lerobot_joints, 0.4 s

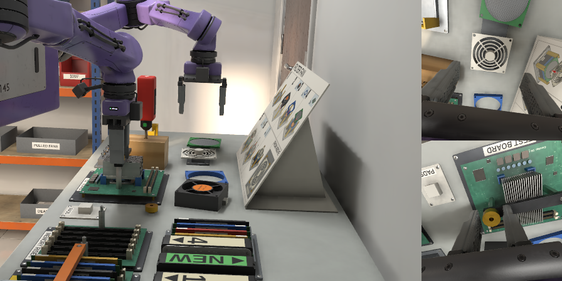R joints 112 26 70 117 78 87 -131, 380 -28 90, 1 0 -100, -20 98 -1, 35. L joints 135 67 46 114 -45 -99 -6, 454 315 135, 0 -1 -100, 97 25 0, 94. Torso joints 703. Base. Camera 869 -1080 415, -26 94 -24, 96 28 4
{"right_j1.pos": 111.8, "right_j2.pos": 25.6, "right_j3.pos": 70.5, "right_j4.pos": 117.1, "right_j5.pos": 77.9, "right_j6.pos": 86.9, "right_j7.pos": -131.0, "right_grip.pos": 37, "left_j1.pos": 135.1, "left_j2.pos": 67.2, "left_j3.pos": 46.4, "left_j4.pos": 113.8, "left_j5.pos": -45.0, "left_j6.pos": -99.1, "left_j7.pos": -5.6, "left_grip.pos": 100, "t1.pos": 702.8, "forward.pos": 0.0, "left.pos": 0.0, "turn_left.pos": 0.0}

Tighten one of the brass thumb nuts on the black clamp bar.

{"right_j1.pos": 111.4, "right_j2.pos": 25.7, "right_j3.pos": 70.8, "right_j4.pos": 117.0, "right_j5.pos": 77.6, "right_j6.pos": 87.3, "right_j7.pos": -122.5, "right_grip.pos": 16, "left_j1.pos": 135.1, "left_j2.pos": 67.2, "left_j3.pos": 46.4, "left_j4.pos": 113.8, "left_j5.pos": -45.0, "left_j6.pos": -99.1, "left_j7.pos": -5.6, "left_grip.pos": 100, "t1.pos": 702.8, "forward.pos": 0.0, "left.pos": 0.0, "turn_left.pos": 0.0}
